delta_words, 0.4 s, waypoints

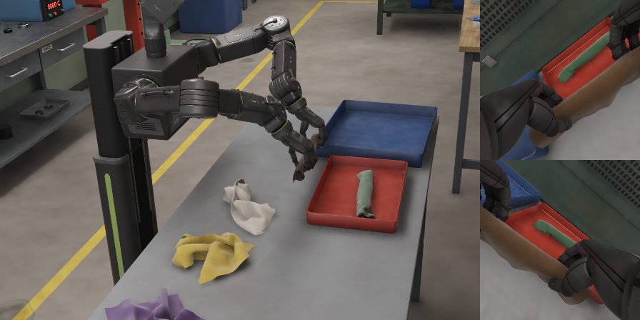R 140 850 1754, 3 99 12, 96 0 -29, 22, tips 13 23 104, 18 57 106, 3 57 106, -11 49 102, -23 51 91. L 181 851 1891, -4 99 -11, -96 -1 28, 21, tips 13 -22 104, 18 -57 105, 4 -56 105, -10 -56 103, -23 -53 92. Base. Camera 1757, -2 43 90, 100 5 0

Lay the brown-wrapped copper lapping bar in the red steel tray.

R right 33 near 55 tipaway 0 close 15t502523492i499484495m501491497r500500500l500501500 L right 32 up 1 near 55 tipaway 0 close 15t502475491i499512496m499506497r500503499l501501500 B500500500
